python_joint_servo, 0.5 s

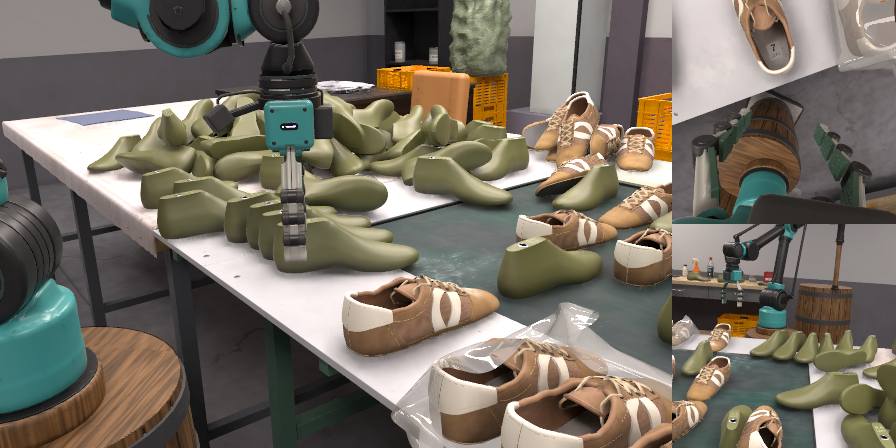R joints -14 -13 116 -1 90 1, 556 42 167, -1 -1 -100, 22 -97 1, 92. Camera 740 -648 415, -18 93 -31, 98 18 -4
arm.servo_j([-0.242, -0.223, 2.020, -0.011, 1.579, 0.016])
arm.gripper.move(0.092)

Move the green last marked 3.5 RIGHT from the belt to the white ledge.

arm.servo_j([-0.363, 0.071, 2.099, -0.001, 1.572, -0.022])
